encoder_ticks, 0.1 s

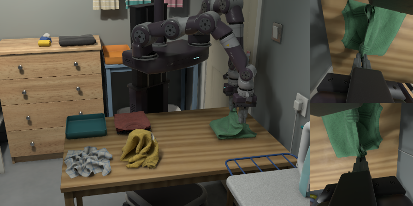R joints -23 75 -10 80 0 37 -124, 517 2 97, -2 -1 -100, 54 84 -2, 4. L joints -18 47 19 104 0 10 -15, 399 83 97, -1 0 -100, -54 -84 0, 8. Torso joints 819. Base. Camera 1400 -1242 792, -71 59 -38, 64 77 -1
1788,2898,1932,2955,2043,2466,635,4,1848,2582,2268,3233,2047,2161,1877,8,819,0,0,2048

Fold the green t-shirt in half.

1776,2949,1924,2885,2045,2491,645,6,1879,2613,2269,3205,2031,2155,1863,6,819,0,0,2048
